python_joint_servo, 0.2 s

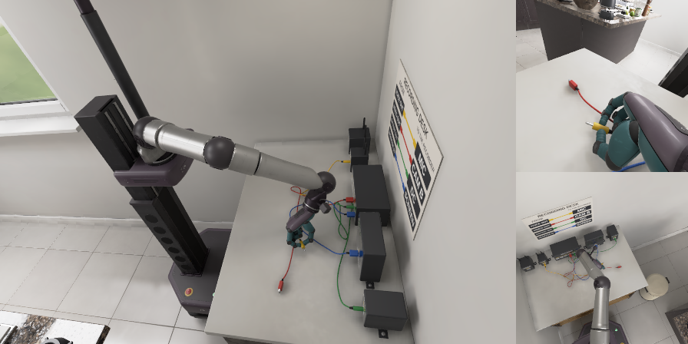R joints 24 88 41 45 105 -95 5, 603 -231 36, 13 -40 -91, -96 -29 -1, 0, tips 18 35 106, 20 56 109, 7 46 62, -10 42 56, -22 42 51. Torso joints 808. Base. Camera 694 -759 911, -24 70 -68, 97 16 -18
arm.servo_j([0.427, 1.532, 0.719, 0.783, 1.839, -1.663, 0.096])
arm.gripper.move(0.000)
arm.move_thumb(0.018, 0.035, 0.106)
arm.move_index(0.020, 0.056, 0.109)
arm.move_middle(0.007, 0.046, 0.062)
arm.move_ring(-0.010, 0.042, 0.056)
arm.move_little(-0.022, 0.042, 0.051)
torso.move(0.808)
base.move(0.000, 0.000, 0.000)

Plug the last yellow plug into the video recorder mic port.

arm.servo_j([0.418, 1.398, 0.755, 0.983, 1.813, -1.628, 0.083])
arm.move_thumb(0.019, 0.047, 0.100)
arm.move_index(0.021, 0.044, 0.101)
arm.move_ring(-0.011, 0.042, 0.056)
arm.move_little(-0.022, 0.042, 0.050)
